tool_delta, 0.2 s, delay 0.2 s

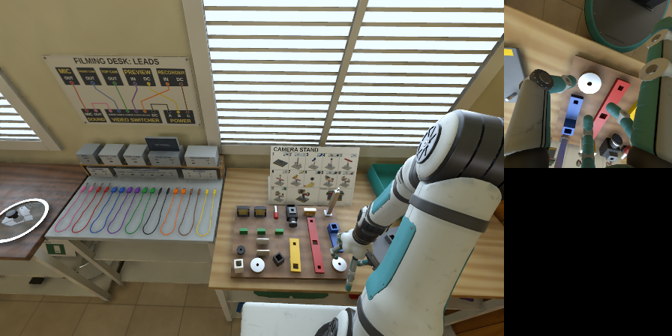R 357 822 347, 0 100 -1, -82 0 58, 66, tips 0 -42 146, 113 -36 129, 23 33 146, -23 33 146, -113 -36 129. Base. Camera 1722, 0 71 70, 100 0 0

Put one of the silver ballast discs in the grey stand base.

R502506533500499497502t500501501i500500500m501502501r499502501l500500500 B500500500
